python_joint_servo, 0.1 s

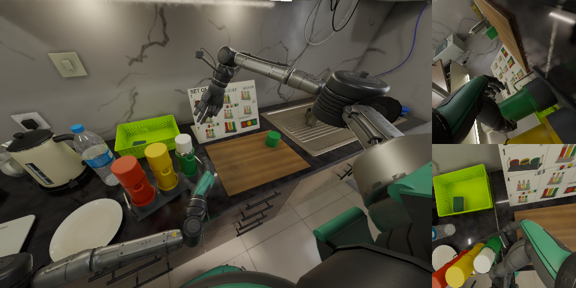R joints 95 42 -87 69 109 -82 72, 558 -161 260, -39 70 -59, 60 -30 -74, 90, tips 14 -6 125, 24 99 126, 6 99 125, -10 41 66, -21 39 59. L joints 51 19 -100 107 -43 -70 11, 436 -92 115, 97 21 -9, -21 98 0, 76, tips 15 -1 124, 21 -92 125, 4 -92 125, -13 -92 122, -27 -93 108. Torso joints 346. Base. Head -23 40. Camera 95 -33 550, 68 -30 -67, -39 -92 1
right.servo_j([1.652, 0.741, -1.522, 1.208, 1.901, -1.435, 1.249])
right.gripper.move(0.090)
right.move_thumb(0.014, -0.006, 0.125)
right.move_index(0.024, 0.099, 0.126)
right.move_middle(0.006, 0.099, 0.125)
right.move_ring(-0.010, 0.041, 0.066)
right.move_little(-0.021, 0.039, 0.059)
left.servo_j([0.892, 0.339, -1.751, 1.870, -0.759, -1.220, 0.186])
left.gripper.move(0.076)
left.move_thumb(0.015, -0.001, 0.124)
left.move_index(0.021, -0.092, 0.125)
left.move_middle(0.004, -0.092, 0.125)
left.move_ring(-0.013, -0.092, 0.122)
left.move_little(-0.027, -0.093, 0.108)
torso.move(0.346)
base.move(0.000, 0.000, 0.000)
head.move(-0.396, 0.699)

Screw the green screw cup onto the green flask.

right.servo_j([1.634, 0.844, -1.549, 1.242, 1.885, -1.338, 1.081])
right.move_thumb(0.014, -0.007, 0.124)
right.move_index(0.023, 0.099, 0.126)
right.move_middle(0.006, 0.098, 0.125)
right.move_ring(-0.010, 0.041, 0.065)
right.move_little(-0.021, 0.038, 0.059)
left.servo_j([0.893, 0.339, -1.749, 1.873, -0.757, -1.223, 0.181])
left.move_middle(0.004, -0.093, 0.125)
torso.move(0.345)
